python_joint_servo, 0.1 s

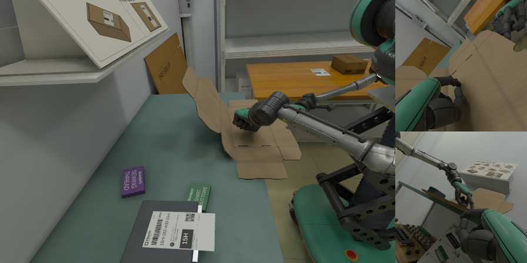R joints -31 19 -1 118 122 -38 -104, 343 -103 729, 48 62 -62, 53 36 77, 0, tips 33 78 94, 29 110 121, 5 40 64, -10 37 58, -22 37 54. L joints 53 41 -53 100 82 -53 -49, 524 45 798, 23 -17 -96, -10 98 -20, 0, tips 33 -78 95, 28 -113 120, 5 -40 64, -10 -37 59, -22 -38 55. Torso joints 195. Base. Camera 604 647 1201, 11 -84 -54, -99 -9 -7
right.servo_j([-0.544, 0.340, -0.011, 2.051, 2.131, -0.667, -1.820])
right.gripper.move(0.000)
right.move_thumb(0.033, 0.078, 0.094)
right.move_index(0.029, 0.110, 0.121)
right.move_middle(0.005, 0.040, 0.064)
right.move_ring(-0.010, 0.037, 0.058)
right.move_little(-0.022, 0.037, 0.054)
left.servo_j([0.929, 0.721, -0.926, 1.743, 1.430, -0.919, -0.859])
left.gripper.move(0.000)
left.move_thumb(0.033, -0.078, 0.095)
left.move_index(0.028, -0.113, 0.120)
left.move_middle(0.005, -0.040, 0.064)
left.move_ring(-0.010, -0.037, 0.059)
left.move_little(-0.022, -0.038, 0.055)
torso.move(0.195)
base.move(0.000, 0.000, 0.000)

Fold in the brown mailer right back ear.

right.servo_j([-0.540, 0.341, -0.011, 2.049, 2.131, -0.667, -1.817])
right.move_index(0.029, 0.109, 0.121)
right.move_middle(0.005, 0.041, 0.065)
right.move_little(-0.022, 0.037, 0.055)
left.servo_j([0.926, 0.708, -0.941, 1.724, 1.410, -0.916, -0.861])
left.move_index(0.029, -0.109, 0.122)
